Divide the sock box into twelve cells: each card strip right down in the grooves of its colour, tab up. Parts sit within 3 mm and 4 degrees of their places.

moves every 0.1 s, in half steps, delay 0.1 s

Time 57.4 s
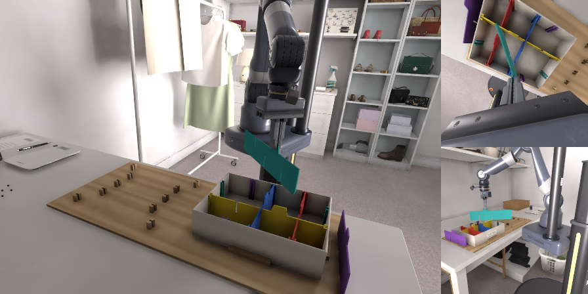C521 R539559403500600499409500459002e539456476

R535514476500410500500
R529526482500422500500
R522536491498444498500
R514542495498466498500
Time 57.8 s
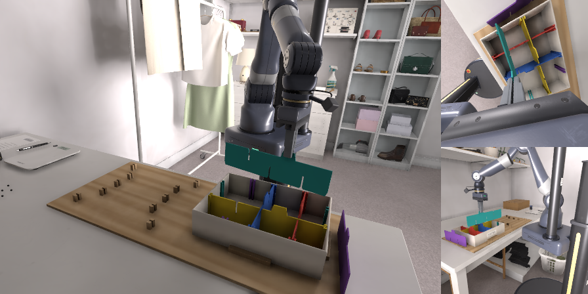C521 R546563398501600500450500413002e542459470

R506532498500484500500
R502518500
R500506502
R498502504500500500500
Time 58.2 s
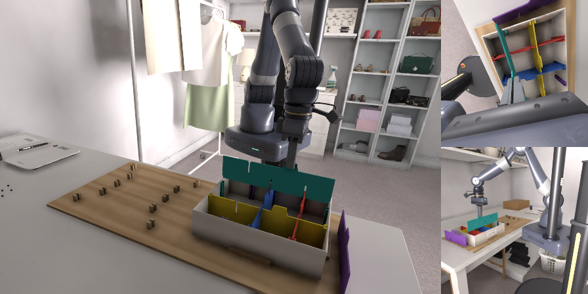C521 R548570397501600500460500408002e543461466

hold
hold
R498500500
R498504500
R498508500
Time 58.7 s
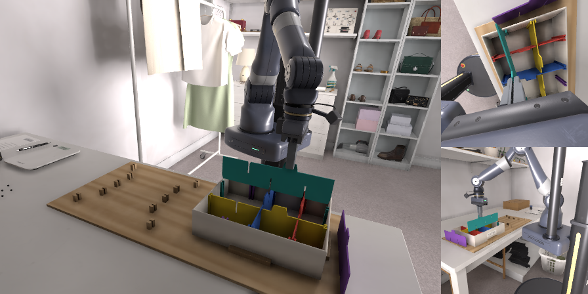C521 R548570397501600500460500408002e543462466

R498510500500500498500
R498512500
R498514502
R500520502
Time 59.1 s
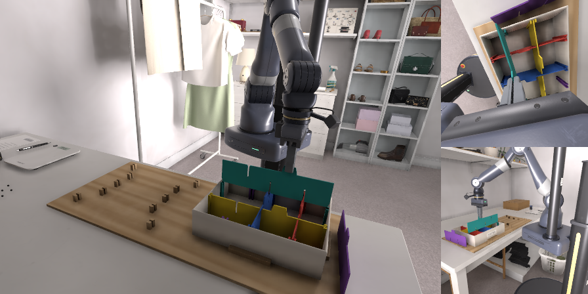C521 R547572397502600500460501408002e543463465

R500528502
R500536502
R500542502
R500546502
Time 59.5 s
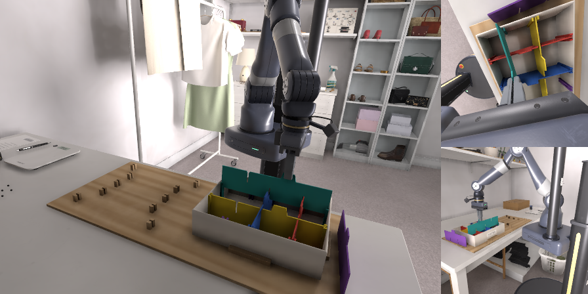C521 R547578397501600500460500408002e543465462

R500546502
R500542502
R500536502
R500528502
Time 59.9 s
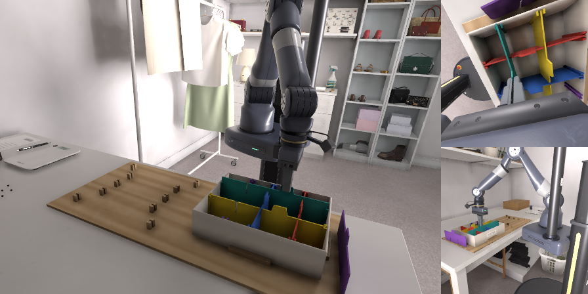C521 R547587397502600500460500408002e543469457

R500520502
hold
hold
R500508502500500500526
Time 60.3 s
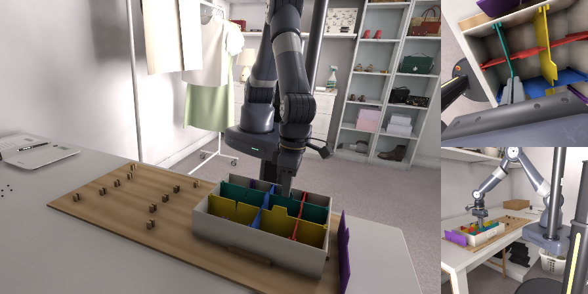C521 R547590397502600500460500408002e543470455

R500504502
hold
hold
hold
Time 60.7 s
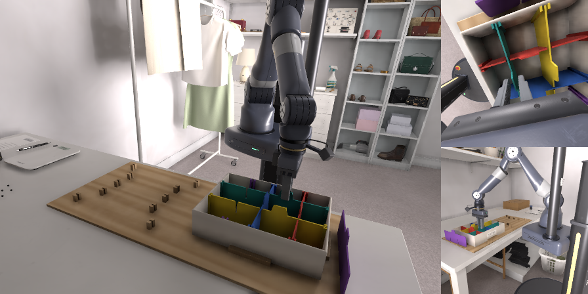C521 R548591397502600500460500408024e543470455

hold
R498486502
R498472500
R502450498500496500500
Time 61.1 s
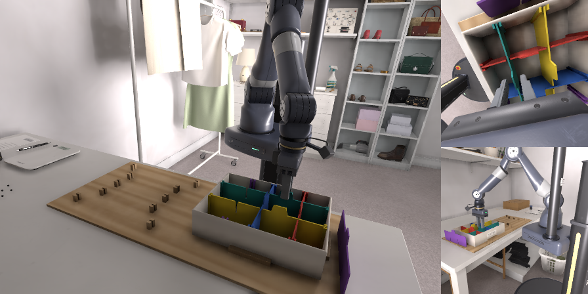C521 R547589397502600500460501408028e543470456

R506436492500488500500
R515450479500470500500
R526472461500450500500
R537490442500428500500
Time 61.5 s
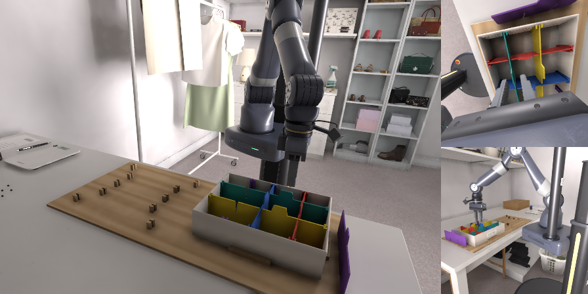C521 R550579393502600500475500403028e544466460

R544496429498412500500
R550500423498402500500
R552502421498398500500
R550508423498400500500
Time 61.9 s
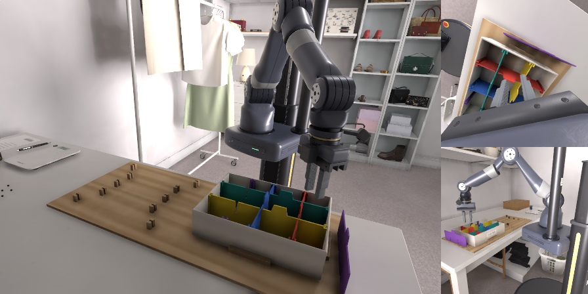C521 R560578377501600500540500409028e548475451

R548514425498404500500
R541522438500420500500
R531526450500436500500
R518520469498460500500
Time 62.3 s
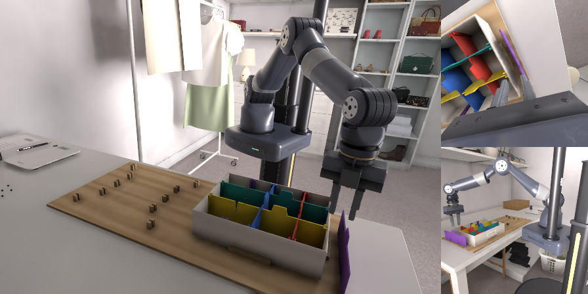C521 R570582362501600501588500452028e554490440

R509510487498482500500
R504502498498494500500
hold
hold
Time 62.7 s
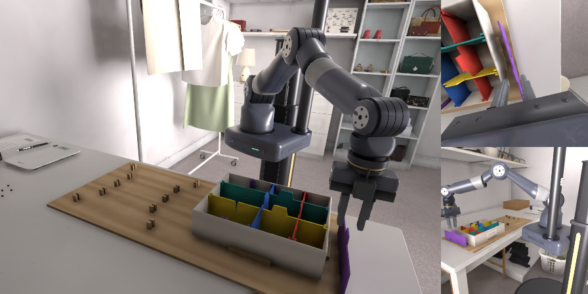C521 R572585359501600500594500465028e556496437

R498496502
hold
hold
R500508502
R500518502500500498500
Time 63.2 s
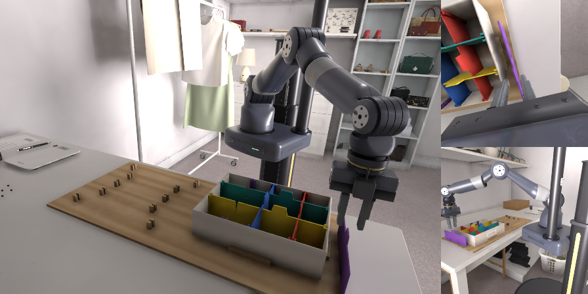C521 R572584359501600500594499465028e556496437

R500528502
R500530502500500500490
R502526504
R500518502
